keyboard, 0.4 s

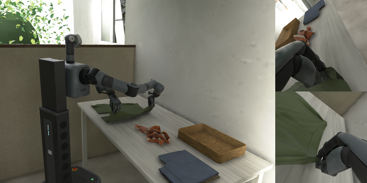R 150 657 1908, -1 100 -2, -34 2 94, 0, tips 17 42 123, 25 59 124, 6 57 125, -13 51 121. L -159 629 1651, -2 100 1, -73 -2 69, 0, tips 15 -34 123, 24 -48 124, 6 -48 125, -13 -48 121. Base. Camera 1548, 1 27 96, 100 -4 0

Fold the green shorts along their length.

R> a14 r24 w25 e1 L> a22 r31 w42 q1
